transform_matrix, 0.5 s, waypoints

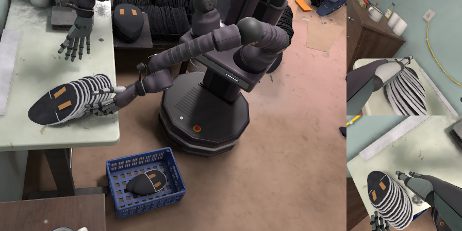R 713 -341 910, 48 70 -53, -2 -60 -80, 52, tips 77 100 97, 36 159 110, 6 174 113, -25 163 108, -53 136 93. L 743 -231 831, 21 -93 -30, -95 -27 17, 23, tips 77 -100 97, 32 -133 132, 6 -142 139, -21 -133 133, -47 -113 114. Camera 1282 322 1739, -56 -23 -80, -58 80 17
right matrix: 0.877 -0.016 0.480 0.713 -0.393 -0.597 0.699 -0.341 0.275 -0.802 -0.530 0.910; gripper: 0.052; thumb: 0.077 0.100 0.097; index: 0.036 0.159 0.110; middle: 0.006 0.174 0.113; ring: -0.025 0.163 0.108; little: -0.053 0.136 0.093
left matrix: 0.245 -0.946 0.214 0.743 -0.247 -0.275 -0.929 -0.231 0.938 0.174 -0.300 0.831; gripper: 0.023; thumb: 0.077 -0.100 0.097; index: 0.032 -0.133 0.132; middle: 0.006 -0.142 0.139; ring: -0.021 -0.133 0.133; little: -0.047 -0.113 0.114

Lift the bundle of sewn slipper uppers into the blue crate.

right matrix: 0.867 -0.024 0.498 0.758 -0.411 -0.599 0.687 -0.348 0.282 -0.800 -0.529 0.865; gripper: 0.027; thumb: 0.076 0.099 0.098; index: 0.032 0.138 0.129; middle: 0.006 0.152 0.133; ring: -0.022 0.134 0.133; little: -0.049 0.120 0.110
left matrix: 0.452 -0.889 0.068 0.780 -0.294 -0.221 -0.930 -0.217 0.842 0.400 -0.361 0.839; gripper: 0.022; index: 0.032 -0.133 0.131; middle: 0.006 -0.142 0.140; little: -0.047 -0.112 0.114
